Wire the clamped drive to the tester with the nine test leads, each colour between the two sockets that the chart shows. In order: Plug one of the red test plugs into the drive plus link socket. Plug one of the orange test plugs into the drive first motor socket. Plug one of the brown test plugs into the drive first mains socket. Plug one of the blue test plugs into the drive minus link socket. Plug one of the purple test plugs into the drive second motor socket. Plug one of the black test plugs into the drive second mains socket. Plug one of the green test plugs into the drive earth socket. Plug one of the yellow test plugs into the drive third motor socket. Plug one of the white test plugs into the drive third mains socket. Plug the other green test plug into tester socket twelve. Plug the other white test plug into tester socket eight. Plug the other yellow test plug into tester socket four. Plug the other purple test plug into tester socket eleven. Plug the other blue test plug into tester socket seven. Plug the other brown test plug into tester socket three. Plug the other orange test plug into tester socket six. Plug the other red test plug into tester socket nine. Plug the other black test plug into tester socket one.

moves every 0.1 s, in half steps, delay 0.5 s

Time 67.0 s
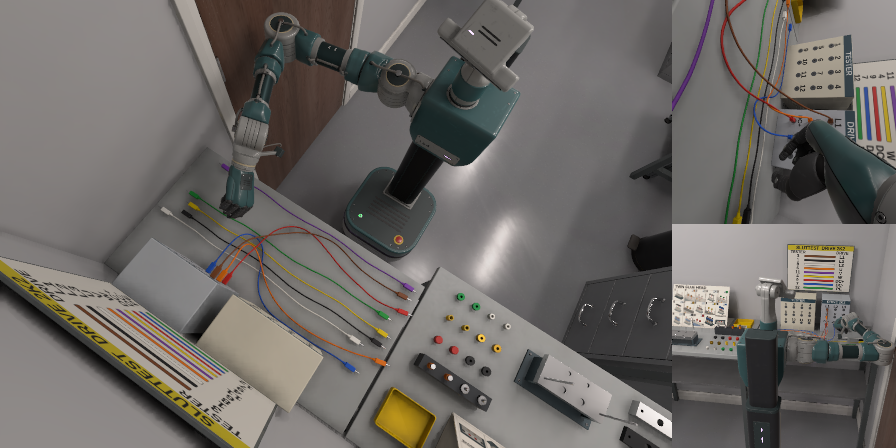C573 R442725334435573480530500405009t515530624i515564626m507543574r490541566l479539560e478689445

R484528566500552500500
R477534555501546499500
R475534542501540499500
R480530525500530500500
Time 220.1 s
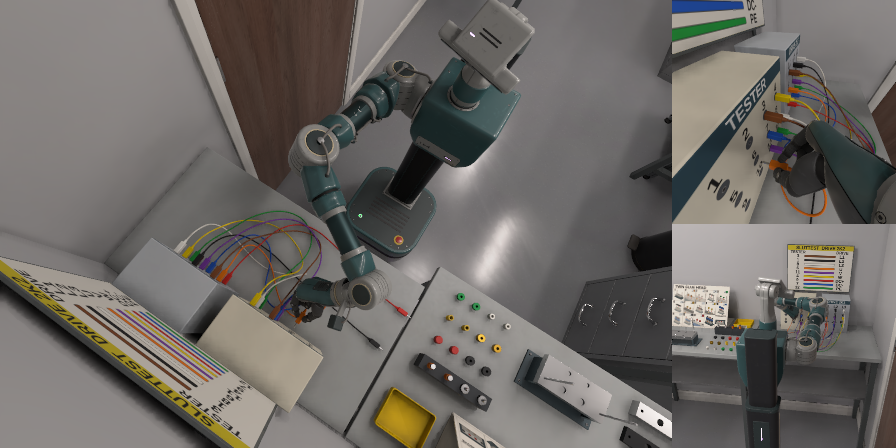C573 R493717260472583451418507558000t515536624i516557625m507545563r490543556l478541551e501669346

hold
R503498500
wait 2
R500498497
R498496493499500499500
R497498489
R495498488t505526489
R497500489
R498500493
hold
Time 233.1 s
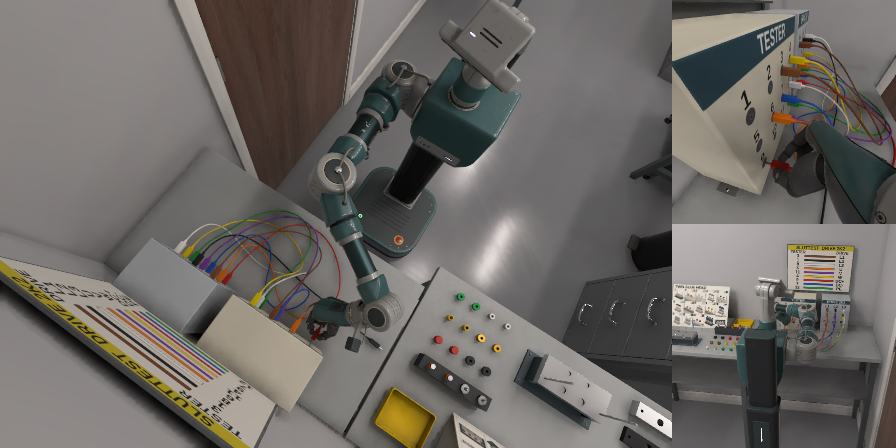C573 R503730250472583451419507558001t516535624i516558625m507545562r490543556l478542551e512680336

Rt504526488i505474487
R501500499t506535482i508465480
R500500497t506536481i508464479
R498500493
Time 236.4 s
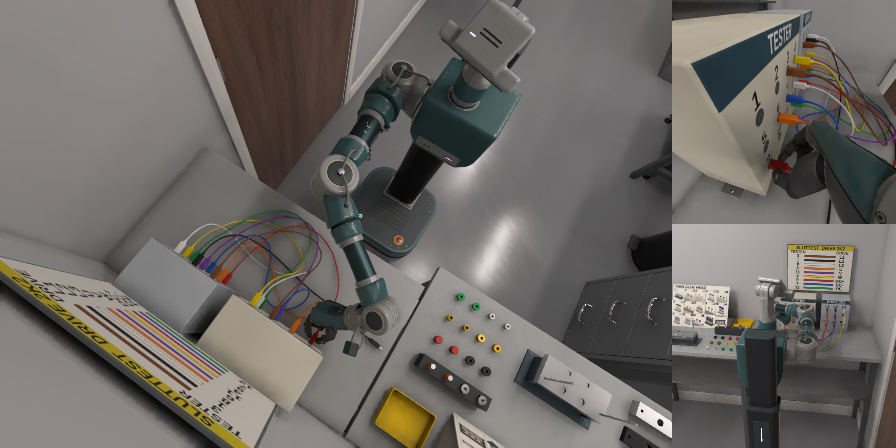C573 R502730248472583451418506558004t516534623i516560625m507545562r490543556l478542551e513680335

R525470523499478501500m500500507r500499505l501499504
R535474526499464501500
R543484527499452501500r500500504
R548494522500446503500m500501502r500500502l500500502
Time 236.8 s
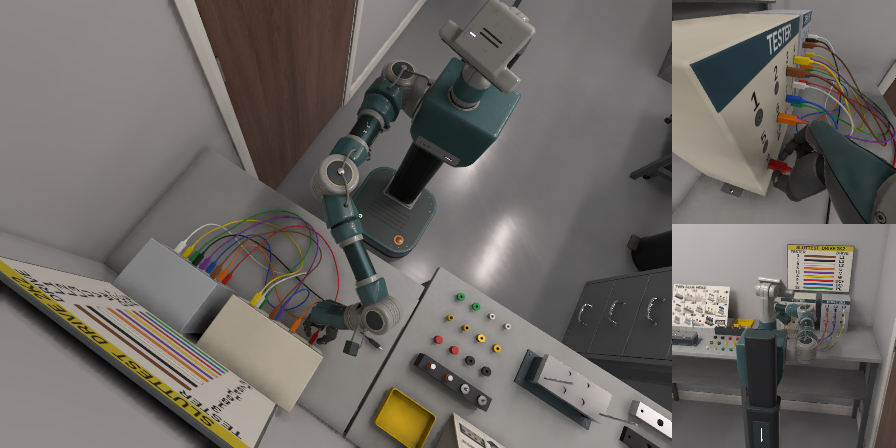C573 R502730248472583451418506557008t515530623i516563625m507544564r490541558l478540552e513680336

R547500513499446504500
R551504506497444503500
R552506501499444501500
R550506499499444501500
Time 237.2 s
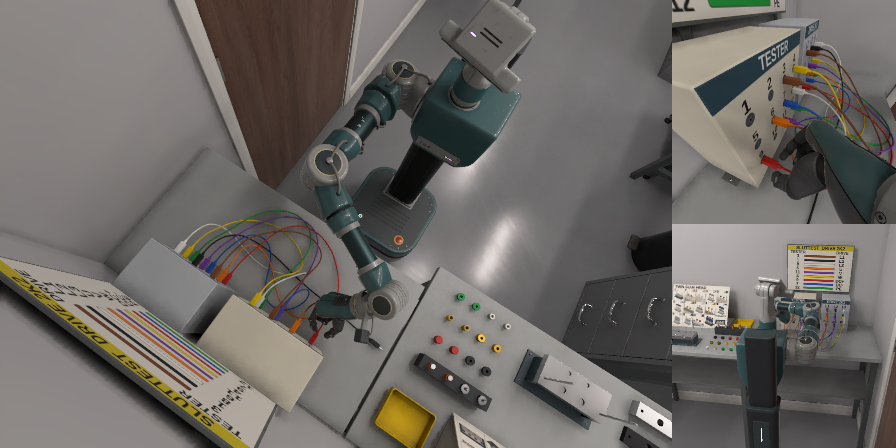C573 R507725252480582446410506544008t515530624i515564625m507543572r490540564l479539558e505676341

R548510495499444501500
R546514493499444501500
R543518491499444501500
R539522489496444502500
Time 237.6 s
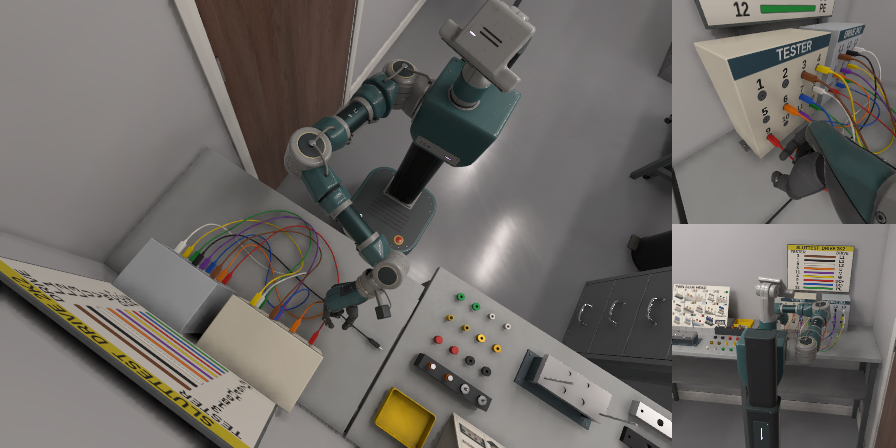C573 R518724255501581442400504505009t515530624i515564625m507544574r490540566l478539560e496674349

R536526487496444502500
R530530487499446501500
R526532486499452501500
R519524488497464500500
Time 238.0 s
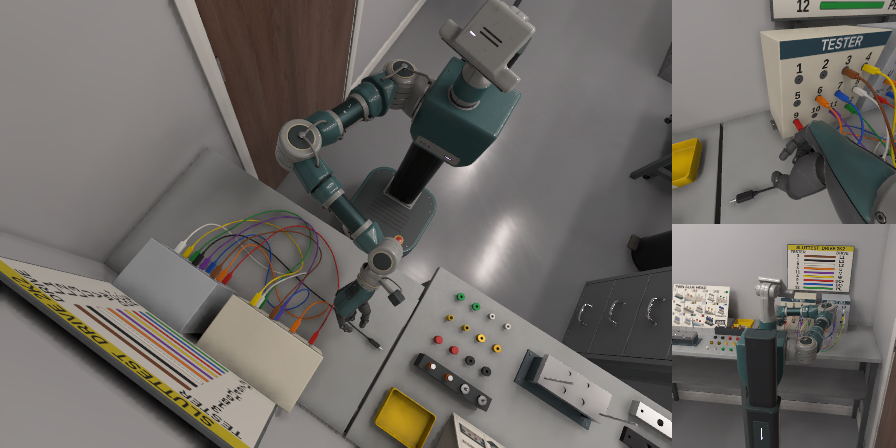C573 R529727254523581446407503464009t515530624i515564625m507544574r490540566l478539560e491675354

R512518492497476500500
R505508497499488501500
R503502500500496500500
hold
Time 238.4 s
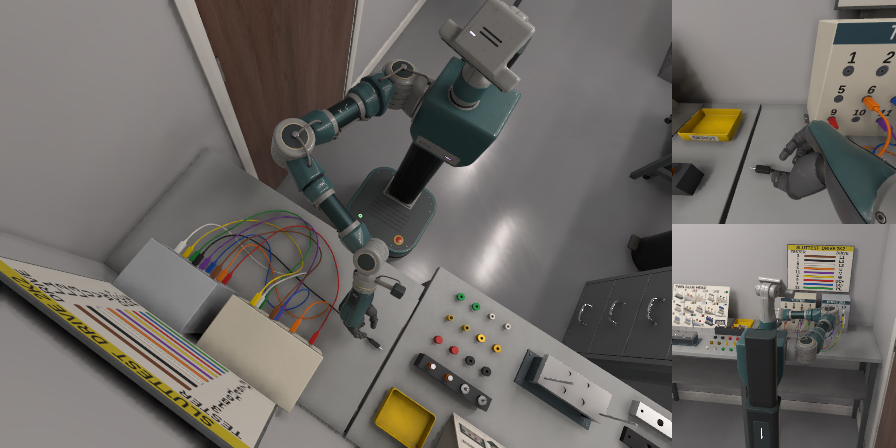C573 R537733252542581459429501429009t515530624i515564625m507544574r490540566l478539560e488680357

hold
hold
hold
R503500500
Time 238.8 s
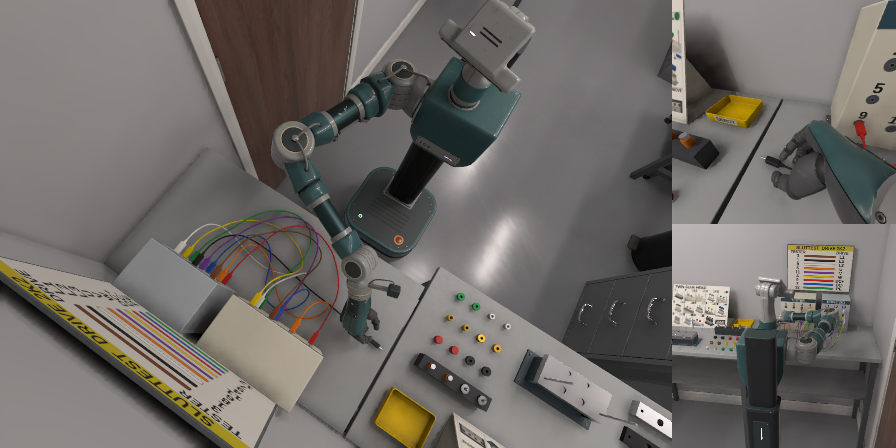C573 R540737250549581467444500417009t515530624i515564625m507544574r490540566l478539560e488682357

hold
hold
R501500501
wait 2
R504502496500502500500
R507506490500504500500
R510514480500506500500
R511518475500508500500
R510522477500506500500
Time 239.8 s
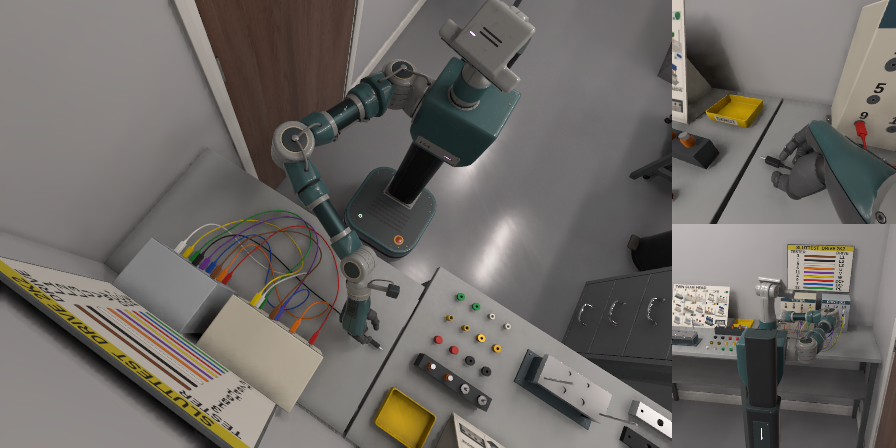C573 R540737250549581467445500417009t515530624i515564625m507544574r490540566l478539560e488682357

R508522483499506501500
R505520491e512508487
R504518498e505506494
R503510500
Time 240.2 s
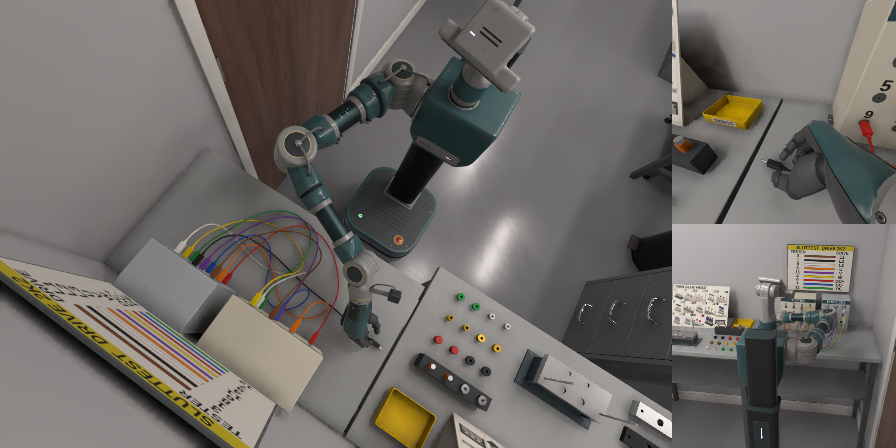C573 R541739247548581466442500418009t515530624i515564625m507544574r490540566l478539560e490683355

R501508501
Rt500499500
Rt499499500
hold
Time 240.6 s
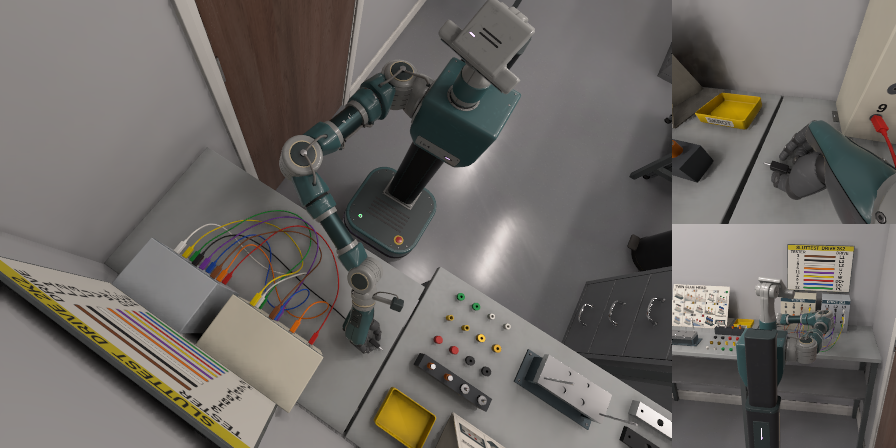C573 R542744243547581464439500420009t515530624i515564625m507544574r490540566l478539560e493686351

R503504500i500501500
R503504500501500501500t499502500i500499500
R503502500t499505500i500497500
R501500501
Rt498505500i500496501
Rt499505500i501496501
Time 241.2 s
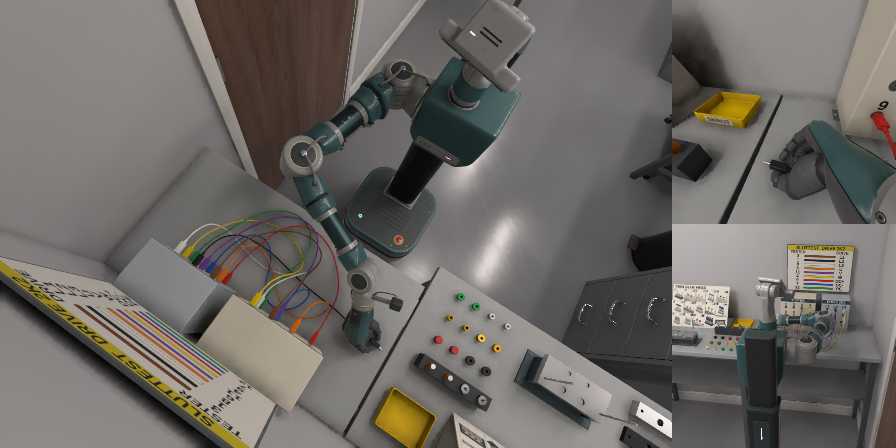C573 R541745243547581464439500421009t516530624i515563625m507544574r490540566l478539560e493687351

Rt499505500i501495500
Rt500506498i501493498
R504500501t501516493i503483493m500500497r500501498l501501498
Rt502526488i505475487r500500497
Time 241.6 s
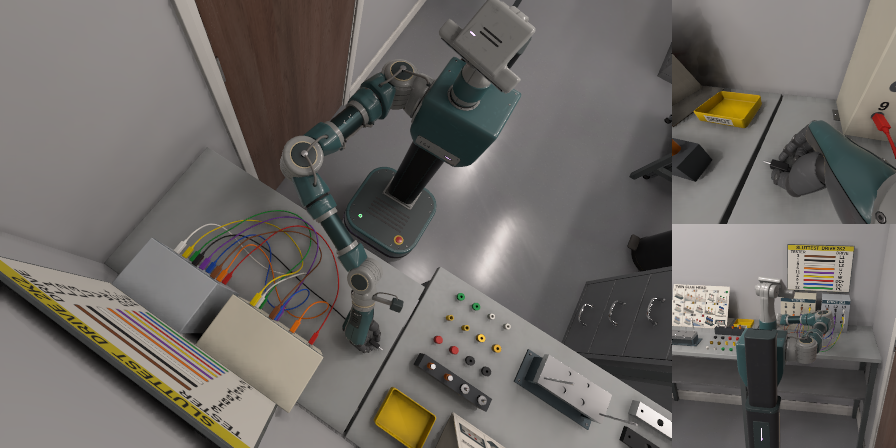C573 R541744243547581464439500420004t516534625i515561625m507544574r490540566l478539560e493686351

R503492500t501521491i503481491m500500497r500500497l501500497
R501480501500502500500t501512496i502489496m500500497r500500497l501500497
R496460504500510500500m500500497r500500497
R490446508500520500500i502488496m500500497r500500497l500500498
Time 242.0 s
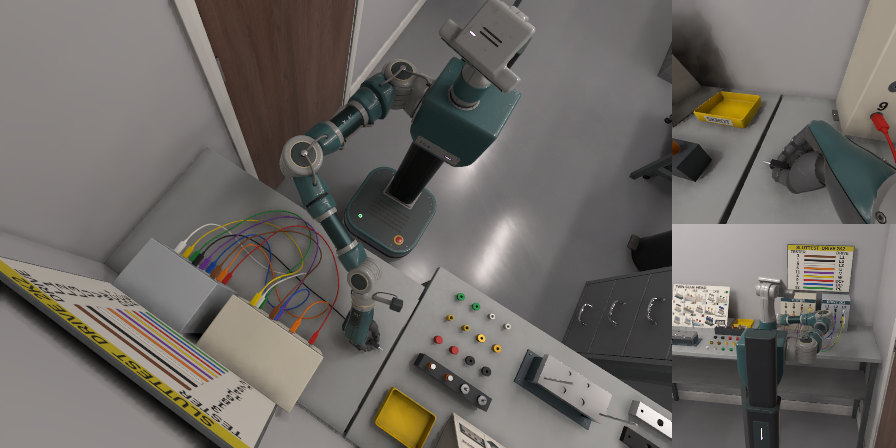C573 R541744244547581464439500421001t516535625i516558626m507544574r490540566l479539560e493686351

R484436509501532499500m500500497r500500497l500500498
R479432511503542497500
R475432513501550499500t501513496i502486495m500500497r500501497l500501498
R474434517501552499500t502516494i503483493m500500497l500501498
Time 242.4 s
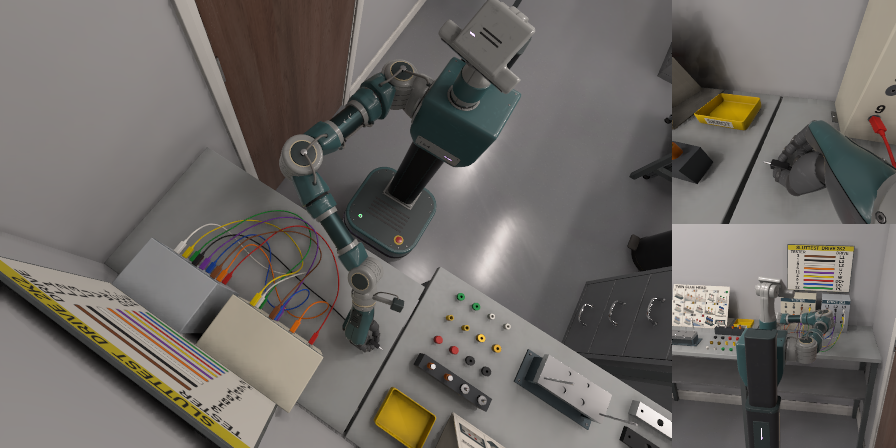C573 R541742244546581464438500422000t516536624i516558625m507544570r490540562l479539556e493685351

R471438520503554497500t502519493i503481492
R470438521504554498500t503522491i504479491m500501498r500501499l500501499
R469442526504554498500t503524490i505477490
R467444527503554497500t503527488i505474488r500501499l500501499
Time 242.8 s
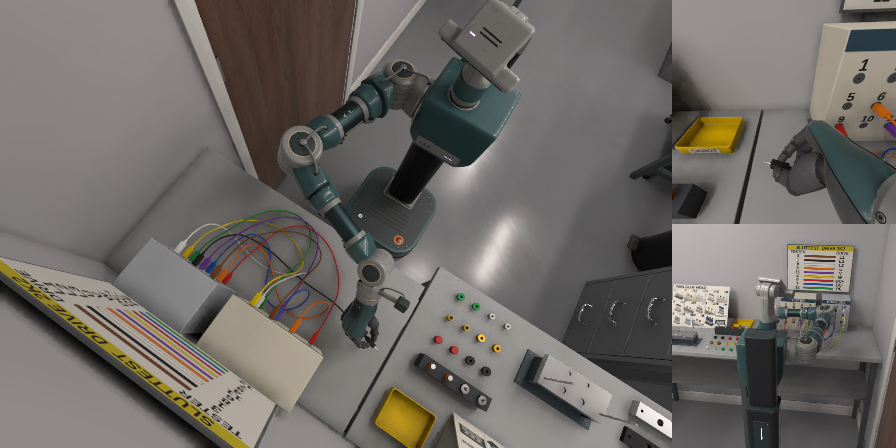C573 R536728245537581453420502440000t516536624i516558625m507544566r490540559l479540554e493679352

R466446529501554499500r499501499
R465450527503554500500
R462458525504554498500
R460466518503554497500
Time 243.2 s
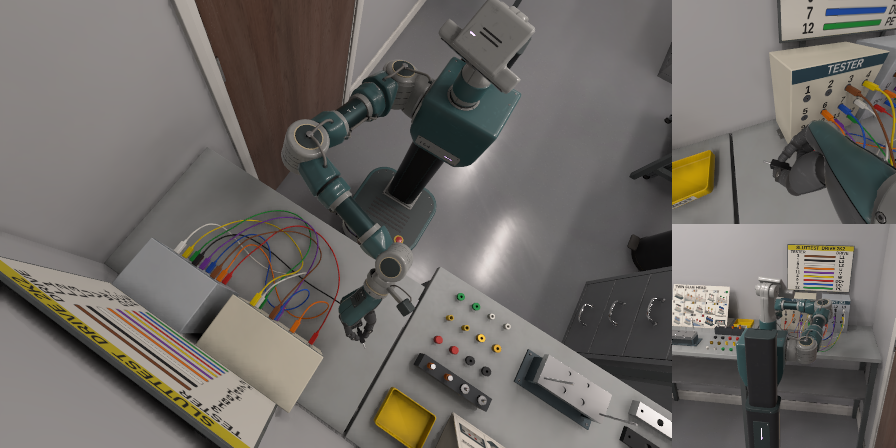C573 R528715249517581444403504476000t516536624i516558625m507545563r490541557l478541552e496670350

R458480505503552497500
R457496494504548498500t503523490i504477489r500501500
R461510484503538500500t502515495i502485494
R469514480500526500500t502511497i501488496
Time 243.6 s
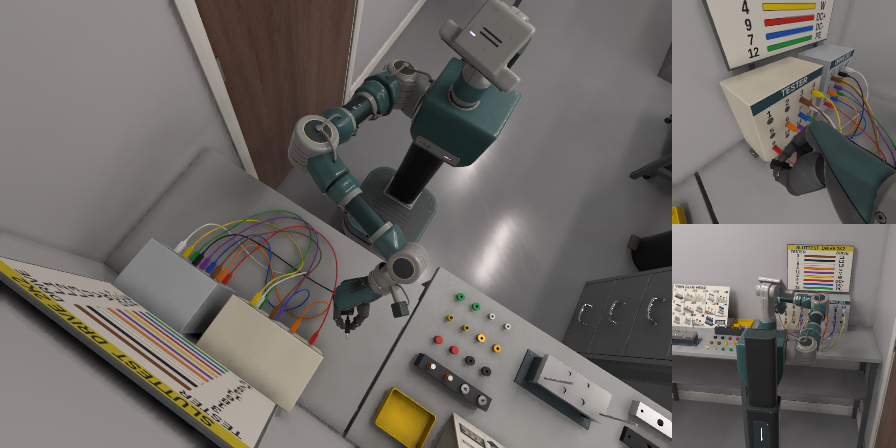C573 R520703255496581442401506515000t516537624i516558625m507545563r490542556l478542551e500663348

R482512484500514500500
R492506490t502512496
R498502496
hold
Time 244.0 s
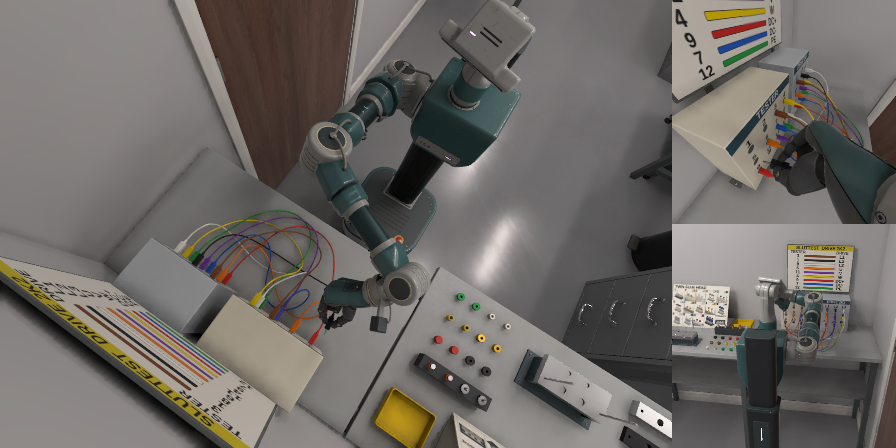C573 R509701256477583449414507550000t516537624i517558625m507545563r490543556l478542551e507662343

hold
hold
hold
R501498499
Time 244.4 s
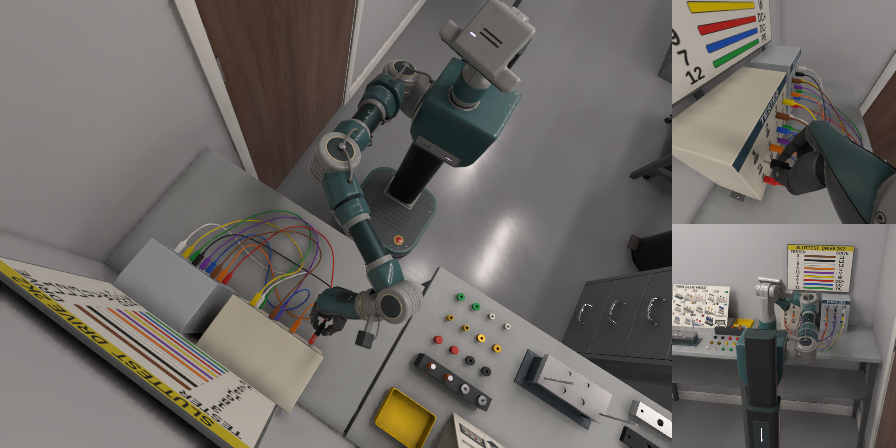C573 R505703253473583451418507557001t516536624i516558625m507545563r490543556l478542551e512664339

R500498494
R498498490
R497498489
R497498489
R495500490
R498500493
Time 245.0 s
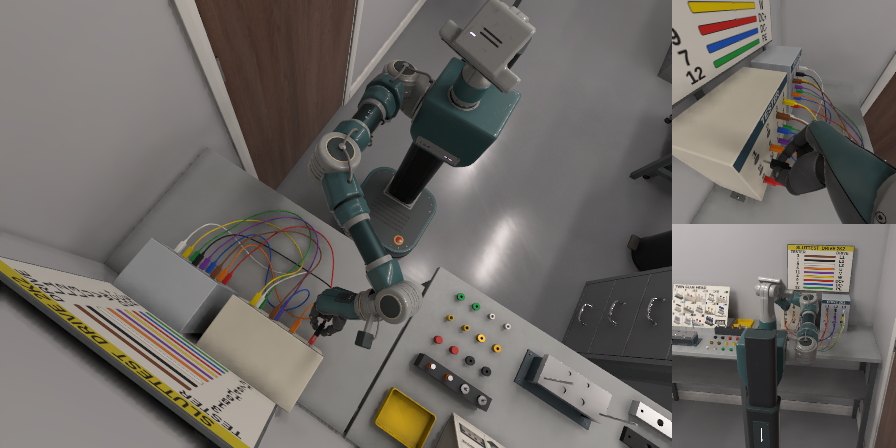C573 R505703253473583451418507557001t516536624i516558625m507545563r490543556l478542551e512664339

R501498496
R500498497t502513496i502486495
Rt503516494i503483493
Rt503518493i504480492
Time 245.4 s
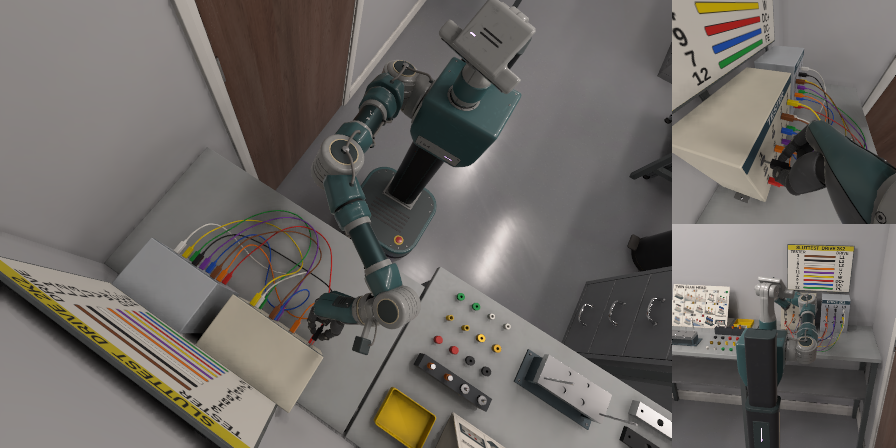C573 R504703250473583451418507557001t516536624i516559625m507545563r490543556l478542551e514665338

Rt503521491i504478490
Rt504528487i505472486
R503500497t505536480i505463477
R503498494499500501500t506537480i506462477
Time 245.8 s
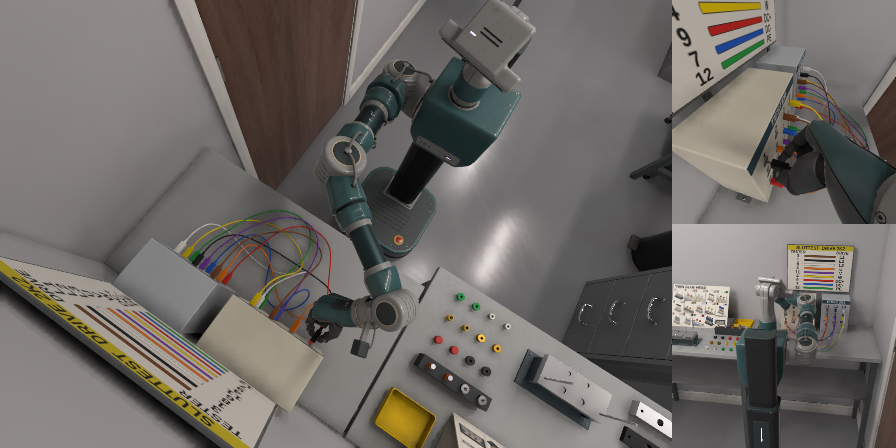C573 R503703249473583451418507557000t516536624i516559626m507545563r490543556l478542551e515665337

R501498493t506537479
R498500490
R497500489
R494500486
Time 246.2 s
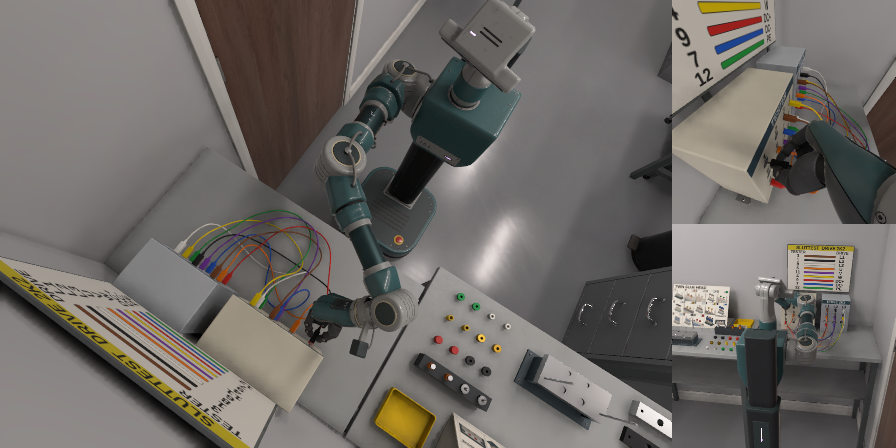C573 R502703249473583451418507557000t516537624i518558625m507545563r490543556l478542551e515665337

R492500485
R493500483t508535481i509460476
R492502485
R494502486t508535480i509460476
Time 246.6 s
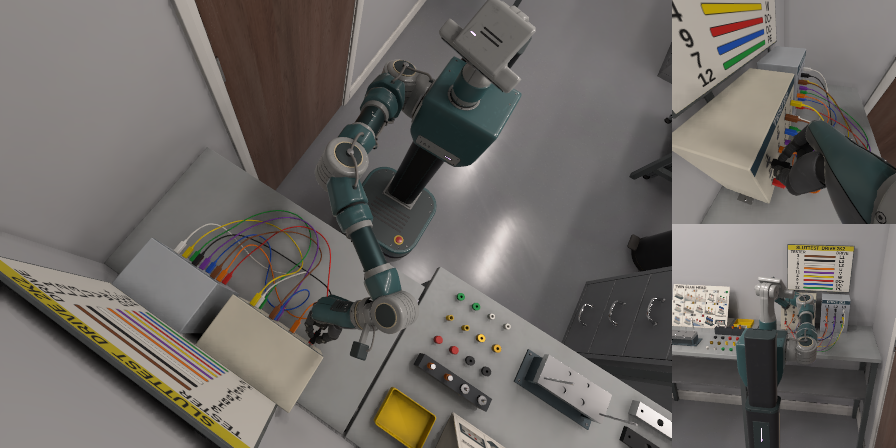C573 R502703248472583451419507558000t515538623i516559625m507545563r490543556l478542551e516666337

hold
hold
R498502496
R500502503
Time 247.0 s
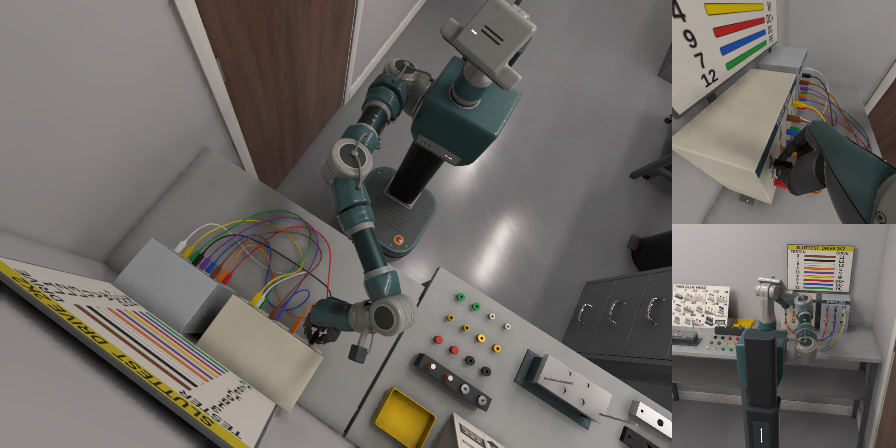C573 R502702247472583452419507558000t512540623i516560626m507545563r490543556l478542551e518666335

R503502505
R506500508
hold
hold
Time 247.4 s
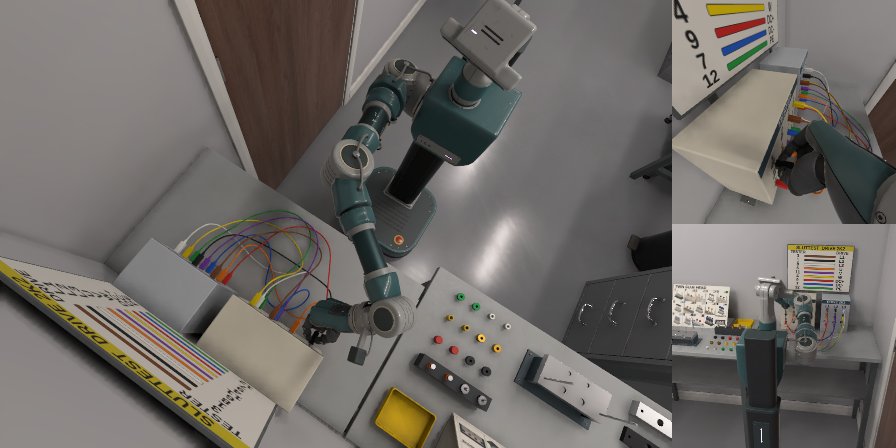C573 R501702247472583452419507558000t509540622i516560626m507545563r490543556l478542551e518666335

Rt507532483i507464480
Rt508535480i508461477
Rt506528487i506469485
Rt501510496i501489496
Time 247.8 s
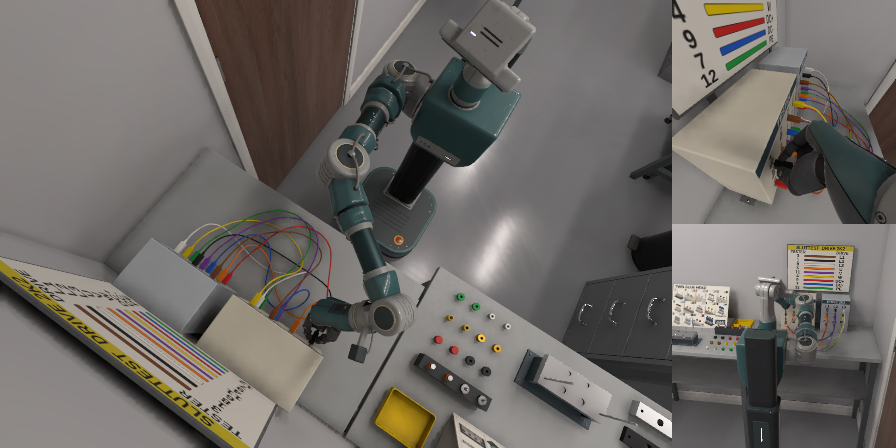C573 R502703247472582451419507558000t511540623i516560626m507545563r490543556l478542551e516666336

Rt500499500i500501500
Ri500501500
Rt500499500i500502500
Rt500499500i500502500
Rt500495500i499504500m500500502r500499501l500499501
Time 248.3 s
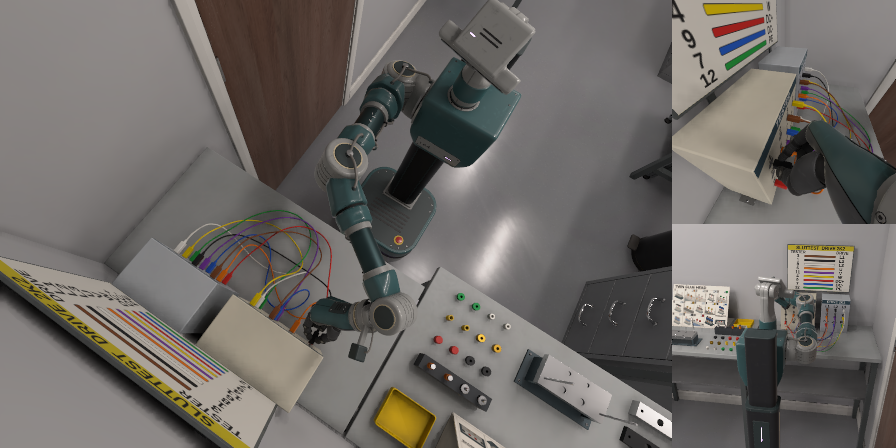C573 R502703248472582451419507558000t512539623i516560626m507545563r490543556l478542551e516665337

Rt502493500r500500503
Rt503495501i500500499m500499507r500498505l501498505
Rm500497506r500499503l501499503
R503500503i500499500m499499506r500497504l501498504
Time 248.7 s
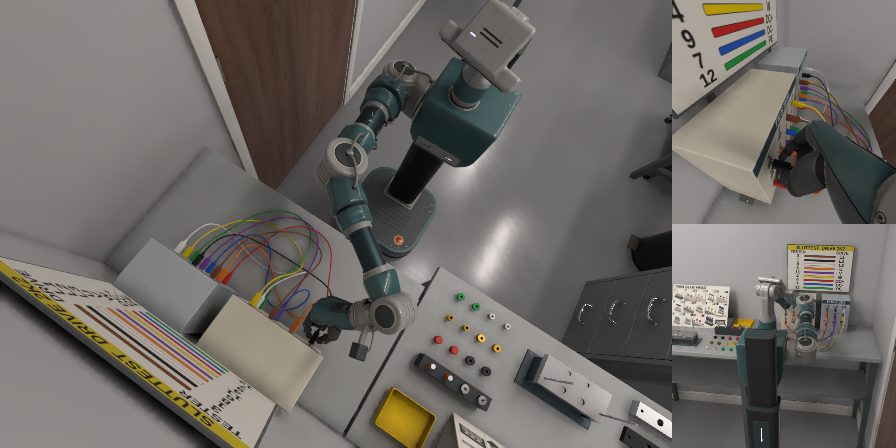C573 R502703248472582451418507557003t511536623i516562626m507545563r490543556l478542551e516665337

R506500505m499500505r500498504l501499504
R508500510t501500500
R509500514497498500500r500500502l500501503
R512502519r500501502l500500501
